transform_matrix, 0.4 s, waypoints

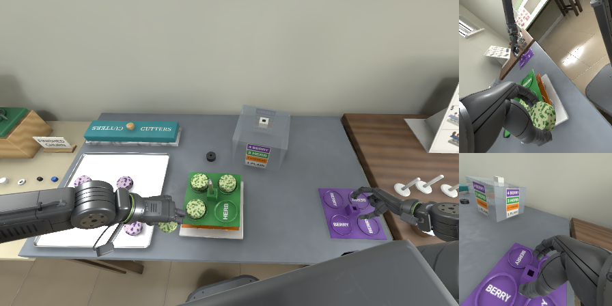R 259 -467 58, 12 46 -88, 97 -26 0, 53, tips 13 6 105, 20 72 105, 5 72 106, -8 33 56, -18 33 50. L 332 96 119, 14 -1 -99, 10 100 0, 47, tips 13 -6 105, 20 -65 105, 6 -66 105, -8 -34 51, -18 -34 46. Base. Camera 123 -18 656, 58 -14 -80, -24 -97 0
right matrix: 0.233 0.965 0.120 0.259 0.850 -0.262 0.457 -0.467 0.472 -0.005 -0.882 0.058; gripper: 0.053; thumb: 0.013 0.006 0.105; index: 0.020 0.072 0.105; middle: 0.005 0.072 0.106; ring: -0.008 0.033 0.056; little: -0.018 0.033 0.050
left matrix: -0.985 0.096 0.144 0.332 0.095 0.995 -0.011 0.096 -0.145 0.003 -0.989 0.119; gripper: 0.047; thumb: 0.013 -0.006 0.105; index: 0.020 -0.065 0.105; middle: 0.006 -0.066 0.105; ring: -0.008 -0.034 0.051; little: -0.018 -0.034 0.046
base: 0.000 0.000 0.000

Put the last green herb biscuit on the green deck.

right middle: 0.005 0.071 0.106; ring: -0.008 0.034 0.055; little: -0.017 0.032 0.049
left matrix: -0.981 0.140 0.137 0.326 0.138 0.990 -0.024 -0.028 -0.139 -0.005 -0.990 0.144; gripper: 0.032; thumb: 0.013 -0.010 0.105; index: 0.020 -0.064 0.105; middle: 0.006 -0.064 0.105
